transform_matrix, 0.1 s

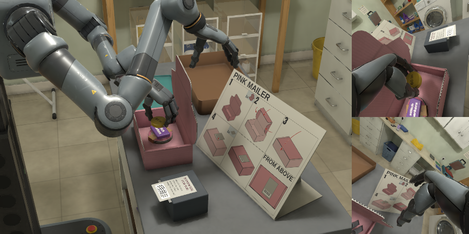R 571 -191 373, -1 -1 -100, 100 0 -1, 96, tips 17 -13 122, 29 106 123, 6 107 125, -18 107 121. L 421 -116 141, 0 -1 -100, -76 64 -1, 45, tips 17 -13 123, 26 -75 125, 6 -74 124, -14 -68 121. Base. Camera 176 -1414 1044, 19 81 -56, 97 -23 -1
right matrix: 0.003 1.000 -0.006 0.571 1.000 -0.003 -0.006 -0.191 -0.006 -0.006 -1.000 0.373; gripper: 0.096; thumb: 0.017 -0.013 0.122; index: 0.029 0.106 0.123; middle: 0.006 0.107 0.125; ring: -0.018 0.107 0.121
left matrix: -0.645 -0.765 0.003 0.421 -0.765 0.644 -0.011 -0.116 0.006 -0.009 -1.000 0.141; gripper: 0.045; thumb: 0.017 -0.013 0.123; index: 0.026 -0.075 0.125; middle: 0.006 -0.074 0.124; ring: -0.014 -0.068 0.121
base: 0.000 0.000 0.000

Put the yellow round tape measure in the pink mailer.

right matrix: 0.003 1.000 -0.006 0.571 1.000 -0.003 -0.007 -0.191 -0.007 -0.006 -1.000 0.373
left matrix: -0.645 -0.764 0.003 0.420 -0.764 0.645 -0.010 -0.115 0.006 -0.009 -1.000 0.116; gripper: 0.030; thumb: 0.018 -0.027 0.122; index: 0.025 -0.065 0.123; middle: 0.006 -0.069 0.123; ring: -0.015 -0.069 0.121
